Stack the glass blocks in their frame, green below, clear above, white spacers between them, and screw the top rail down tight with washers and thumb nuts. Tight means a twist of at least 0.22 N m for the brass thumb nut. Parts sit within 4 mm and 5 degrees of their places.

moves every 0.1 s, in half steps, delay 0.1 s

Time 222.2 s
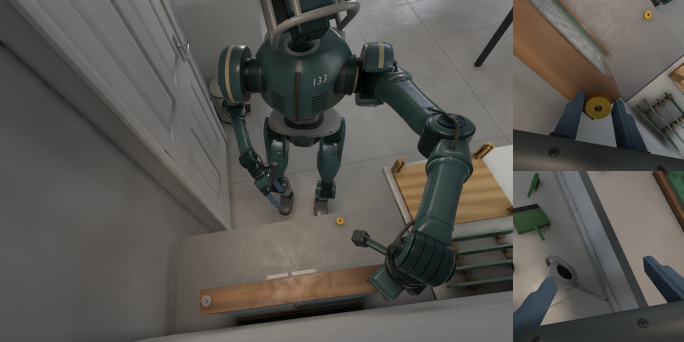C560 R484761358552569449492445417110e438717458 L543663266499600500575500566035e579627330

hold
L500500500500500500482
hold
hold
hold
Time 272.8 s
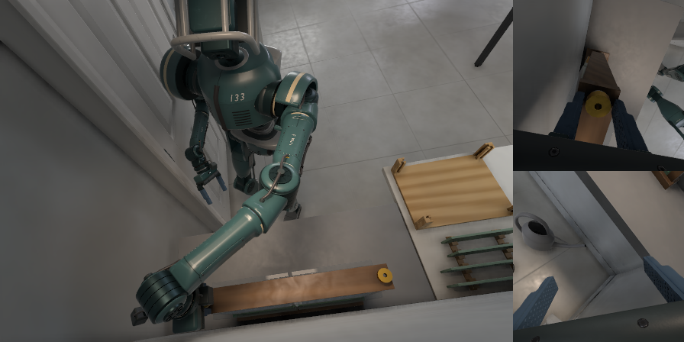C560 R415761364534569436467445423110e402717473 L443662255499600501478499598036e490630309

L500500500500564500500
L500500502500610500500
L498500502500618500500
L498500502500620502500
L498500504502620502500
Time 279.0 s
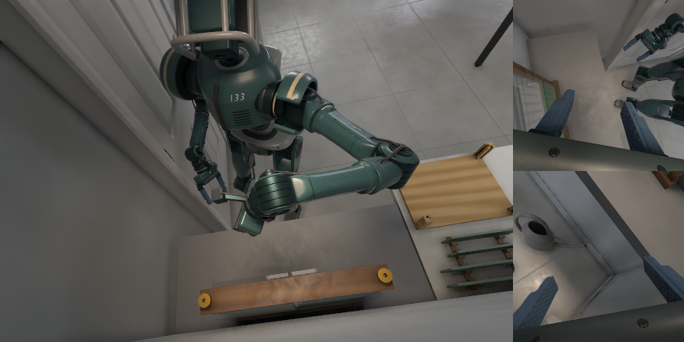C560 R415761364534569436467445423110e402717473 L465651302454588515531500595060e553635320

hold
hold
hold
hold
hold
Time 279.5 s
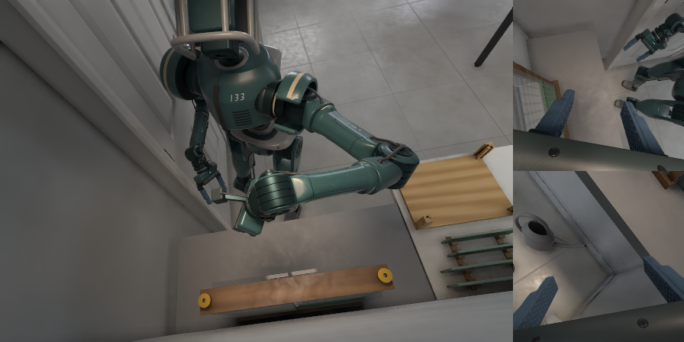C560 R415761364534569436467445423110e402717473 L465651302454588515531500595060e553635320

done
